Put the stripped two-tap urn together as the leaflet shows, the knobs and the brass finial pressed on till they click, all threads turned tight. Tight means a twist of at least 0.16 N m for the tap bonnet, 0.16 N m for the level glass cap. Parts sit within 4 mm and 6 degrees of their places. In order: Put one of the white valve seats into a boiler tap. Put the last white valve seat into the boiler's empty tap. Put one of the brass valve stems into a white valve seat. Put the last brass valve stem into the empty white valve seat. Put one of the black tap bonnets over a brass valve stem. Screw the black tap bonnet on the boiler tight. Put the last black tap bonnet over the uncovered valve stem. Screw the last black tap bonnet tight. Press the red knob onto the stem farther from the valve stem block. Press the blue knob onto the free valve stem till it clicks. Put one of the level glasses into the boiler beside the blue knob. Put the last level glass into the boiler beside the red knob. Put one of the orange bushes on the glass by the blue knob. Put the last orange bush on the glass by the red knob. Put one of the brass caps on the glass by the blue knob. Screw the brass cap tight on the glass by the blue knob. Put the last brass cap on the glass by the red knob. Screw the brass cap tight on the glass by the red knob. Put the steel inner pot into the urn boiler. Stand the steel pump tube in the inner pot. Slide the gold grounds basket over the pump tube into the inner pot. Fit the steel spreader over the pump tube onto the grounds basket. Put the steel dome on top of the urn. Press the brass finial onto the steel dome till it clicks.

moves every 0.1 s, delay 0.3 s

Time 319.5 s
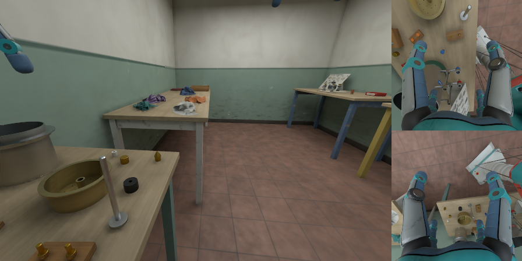C521 R554466325500600500412500453126t500427623i572500623m500572623r428500623e617444305 L440497288500600500585500552126t500573623i573500623m500427623r427500623e387461245

B503449501
L500499499 B501449508
hold
R500498498
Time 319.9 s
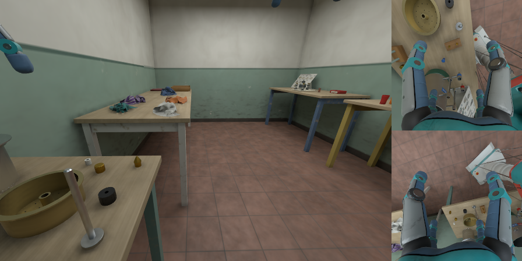C521 R551469328500600500414500449126t500427623i572500623m500572623r428500623e614447312 L439500285500600500583500556126t500573623i573500623m500427623r427500623e389464236

hold
hold
R501499499
hold
